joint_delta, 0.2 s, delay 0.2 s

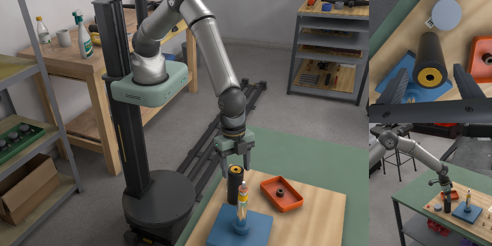R joints 29 49 -7 87 8 36 0, 556 -352 139, 12 -10 -99, 64 77 0, 65. Torso joints 577. Base. Camera 780 -1072 801, -40 74 -54, 89 45 -5

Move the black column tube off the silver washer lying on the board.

R502513502500502487498500
